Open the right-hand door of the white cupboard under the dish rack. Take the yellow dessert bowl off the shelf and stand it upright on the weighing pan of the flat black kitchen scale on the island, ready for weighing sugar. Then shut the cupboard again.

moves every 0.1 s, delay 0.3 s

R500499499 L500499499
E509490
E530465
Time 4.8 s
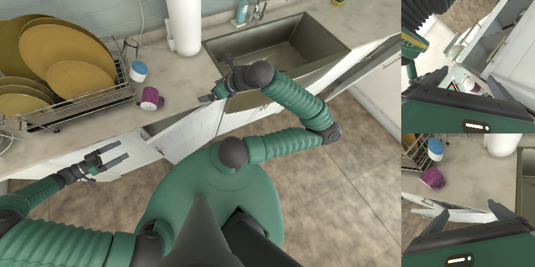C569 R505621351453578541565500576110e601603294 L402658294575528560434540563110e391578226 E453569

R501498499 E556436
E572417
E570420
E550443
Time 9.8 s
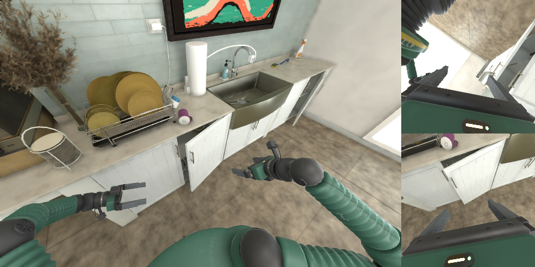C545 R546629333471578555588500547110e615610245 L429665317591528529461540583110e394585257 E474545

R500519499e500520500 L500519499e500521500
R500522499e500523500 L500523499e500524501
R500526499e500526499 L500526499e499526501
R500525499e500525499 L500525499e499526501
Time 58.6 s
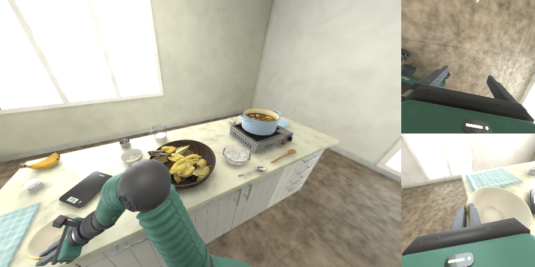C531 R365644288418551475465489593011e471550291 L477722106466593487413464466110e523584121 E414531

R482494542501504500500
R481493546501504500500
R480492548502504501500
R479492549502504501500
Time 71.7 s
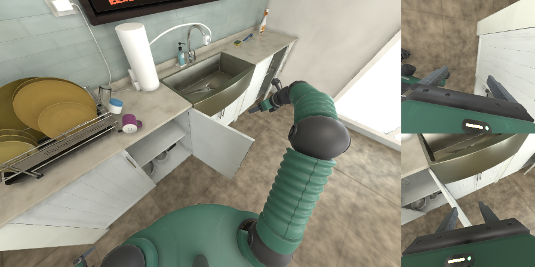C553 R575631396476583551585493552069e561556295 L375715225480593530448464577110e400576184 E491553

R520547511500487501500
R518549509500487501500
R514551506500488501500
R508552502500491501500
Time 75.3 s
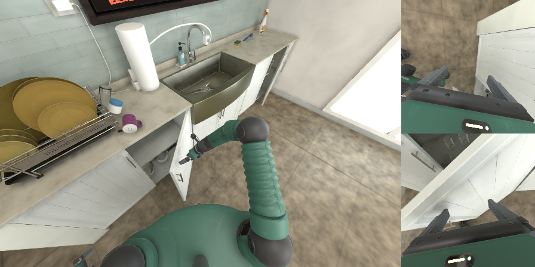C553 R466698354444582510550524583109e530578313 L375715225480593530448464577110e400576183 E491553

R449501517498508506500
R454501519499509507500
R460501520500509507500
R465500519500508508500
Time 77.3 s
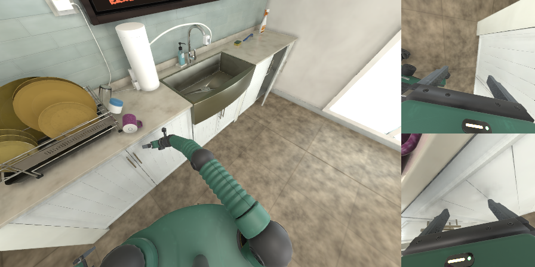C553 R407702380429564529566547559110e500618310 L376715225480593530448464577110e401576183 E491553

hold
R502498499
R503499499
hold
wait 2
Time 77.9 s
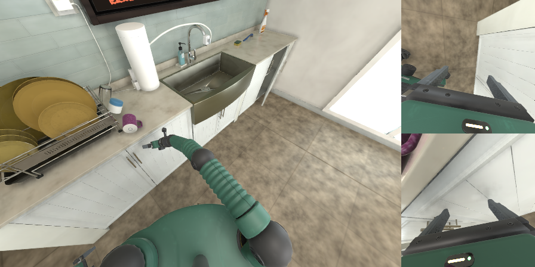C553 R408702380429564529566547559110e500618310 L376715225480593530448464577110e401576183 E491553

Re502502502
Re507503505
Re508505507
Re507504505
Re506505505
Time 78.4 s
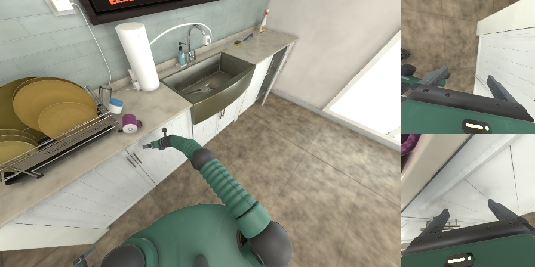C553 R408702380429564529566547559110e502618311 L376715225480593530448464577110e401576183 E491553

Re508505505
hold
Re506505503
R502497498499500499500
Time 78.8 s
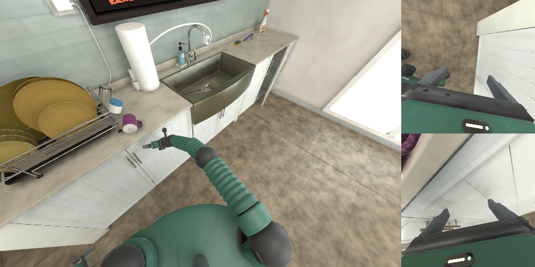C553 R408702380429564529566547559110e505620313 L376715225480593530448464577110e401577183 E491553

R510498490498500496500
R518498480497499492500
R526498475495499488500
R530498473494500486500e492458491
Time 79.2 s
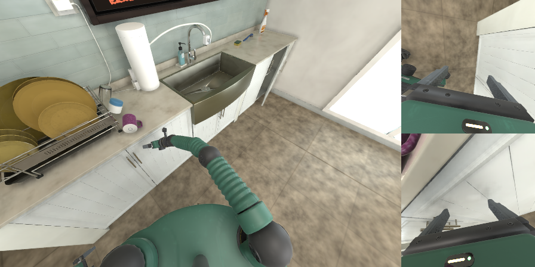C553 R408702380430565528566547558110e507617314 L375715225480593530448464577110e401576183 E491553

R532498471494500485500e489459486
R533499471494500484500e486464482
R531498472494500485500
R528497475494500486500
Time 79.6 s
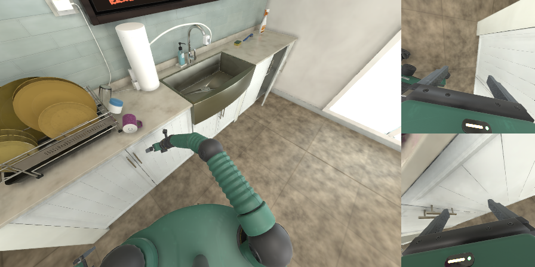C553 R419702369441578523573539556110e506600312 L375715225480593530448464577110e401576183 E491553

R521498482496500490500
R510498491498500495500
hold
R501498500
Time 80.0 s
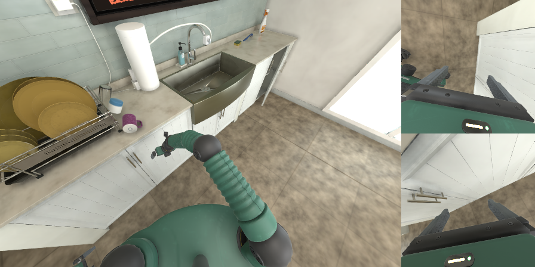C553 R431702359458589517580528553110e502589305 L375714225480593530448464577110e401576183 E491553

hold
hold
hold
hold
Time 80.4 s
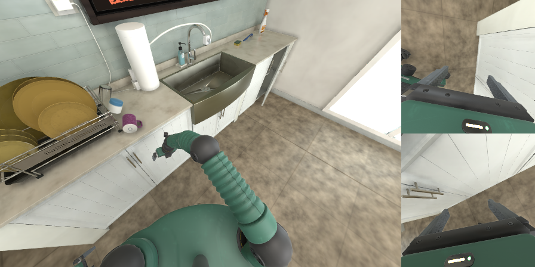C553 R432702357460590516581526553110e501589304 L376714225480593530448464577110e401576183 E491553

hold
hold
hold
hold
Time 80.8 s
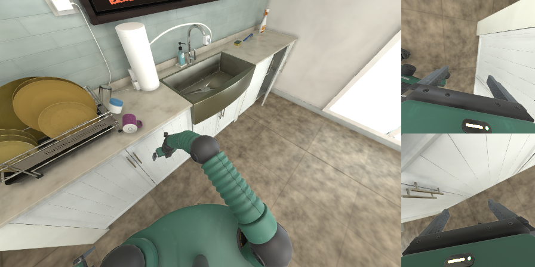C553 R432702357460590516581526553110e501589305 L376714225480593530448464577110e401576183 E491553

hold
hold
hold
hold
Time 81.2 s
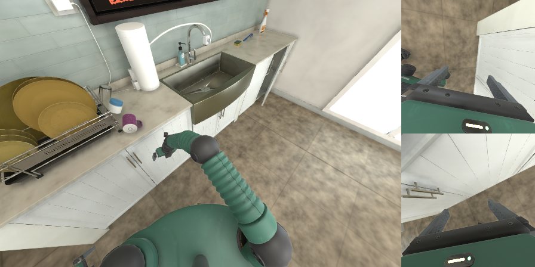C553 R432702357460590516581526553110e501589305 L376714225480593530448464577110e401576183 E491553

done
